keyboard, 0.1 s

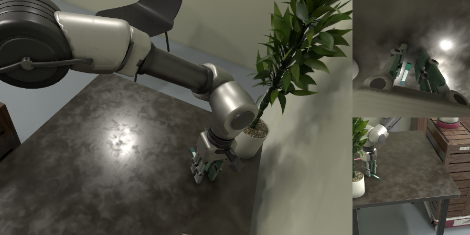R 187 583 384, 0 100 -1, -95 0 -31, 30. Camera 1353, 13 70 70, 98 -18 0

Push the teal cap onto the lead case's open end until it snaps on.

> r4 z40
